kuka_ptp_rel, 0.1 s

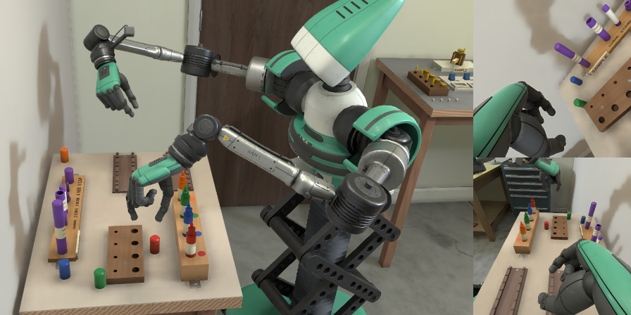R joints 97 49 -65 57 126 -102 -26, 530 -270 186, -48 31 -82, 53 85 0, 21, tips 15 22 124, 15 72 126, 7 43 74, -10 40 66, -22 39 60. L joints 101 40 -73 88 60 -76 18, 651 174 169, 18 26 -95, -92 39 -7, 20, tips 15 -22 124, 15 -72 126, 7 -44 74, -10 -41 63, -21 -39 58. Torso joints 221. Base. Camera 956 1001 843, -45 -73 -51, -88 47 9

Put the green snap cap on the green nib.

R: PTP_REL {A1 0.04, A2 -0.05, A3 0.00, A4 -0.09, A5 -0.01, A6 -0.04, A7 -0.01}
R: GRIP(20.6)
L: PTP_REL {A1 -0.47, A2 -2.96, A3 -0.77, A4 -5.48, A5 -0.09, A6 2.69, A7 -3.18}
L: GRIP(20.2)
L: SET_ring({ring_x 0.0, ring_y 0.0, ring_z 1.6})
